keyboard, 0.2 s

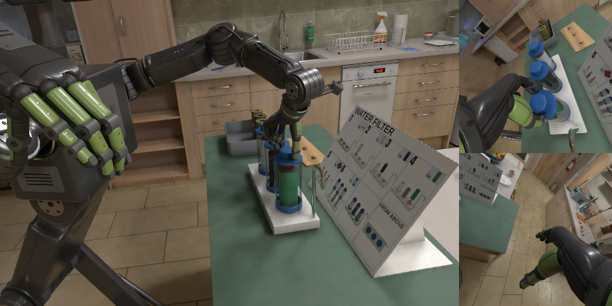R -179 133 308, 0 100 0, 98 0 -19, 96, tips 15 -12 123, 21 106 124, 4 106 125, -13 107 122, -28 104 102. L 120 380 806, 2 100 -1, 40 -1 -92, 58, tips 15 -10 124, 24 -83 126, 6 -84 125, -10 -40 66, -22 -39 60. Base. Camera 595, -4 42 91, 100 9 0

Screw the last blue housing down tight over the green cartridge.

L> s1 x9 thumb 0 -4 0 index 0 5 0 middle 0 5 0
